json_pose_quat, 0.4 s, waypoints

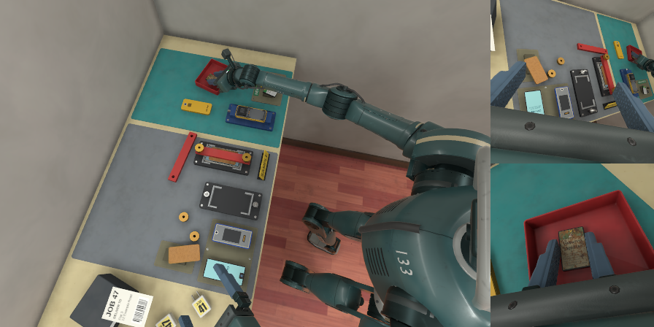R 778 -369 20, 79 -12 -60, -15 -99 0, 33. L 429 274 308, 73 -36 -58, -17 -92 36, 110. Base. Camera 393 187 841, 14 -33 -94, -90 -43 2
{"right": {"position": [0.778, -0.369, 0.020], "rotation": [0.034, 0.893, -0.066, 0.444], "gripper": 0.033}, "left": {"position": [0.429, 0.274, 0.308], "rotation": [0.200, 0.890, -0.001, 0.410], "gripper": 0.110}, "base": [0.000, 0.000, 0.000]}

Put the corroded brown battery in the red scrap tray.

{"right": {"position": [0.778, -0.369, 0.015], "rotation": [0.034, 0.894, -0.063, 0.442], "gripper": 0.048}, "left": {"position": [0.430, 0.274, 0.308]}}
